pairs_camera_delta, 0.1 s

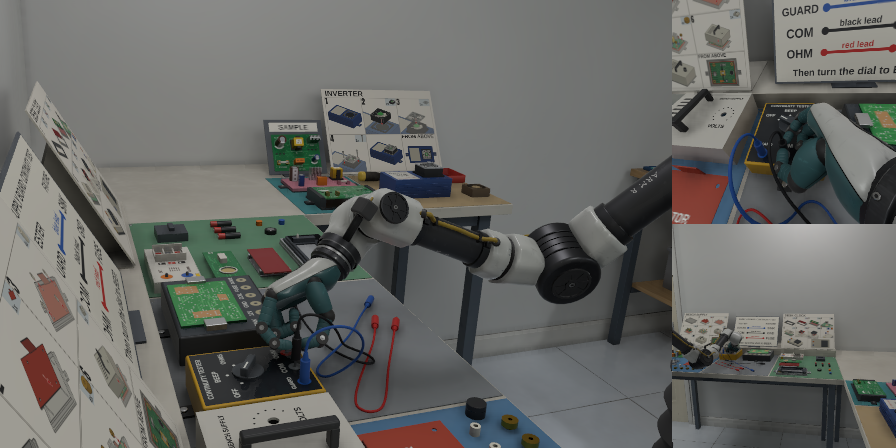R -52 167 857, 7 91 -42, -98 -2 -21, 2, tips 18 34 106, 18 57 108, 6 45 63, -10 43 56, -22 42 51. Base. Camera 1328, 6 -95 -29

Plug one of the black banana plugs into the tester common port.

position x=+0 y=+6 z=+2 rotation rx=+0.3 ry=-0.1 rz=+0.5 grip=-1 thumb thumb_x=+2 thumb_y=+19 thumb_z=-11 index index_x=+4 index_y=-18 index_z=-12 middle middle_x=+0 middle_y=-1 middle_z=+1 ring ring_x=+0 ring_y=+0 ring_z=+1 little little_x=+1 little_y=-1 little_z=+1 | base forward=+0 left=+0 turn_left=+0.0
